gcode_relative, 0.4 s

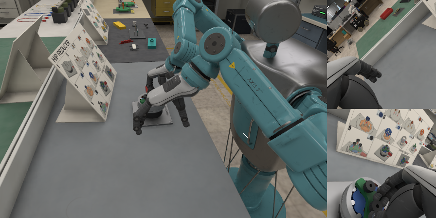R 506 -85 950, 1 0 -100, 67 -75 1, 17, tips 15 30 124, 24 63 125, 6 62 124. L 540 232 1061, 1 0 -100, -100 0 -1, 96, tips 15 12 123, 21 -106 124, 4 -106 125. Base. Camera 620 642 1409, -16 -80 -58, -99 17 3

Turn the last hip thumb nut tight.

T1 G91 G1 X0.0 Y0.0 Z0.0 A0.0 B0.0 C0.0 S24.2
T1 M100 (thumb) -0.8 -5.1 0.4
T1 M100 (index) 0.3 4.3 0.2
T1 M100 (middle) -0.1 5.2 0.7
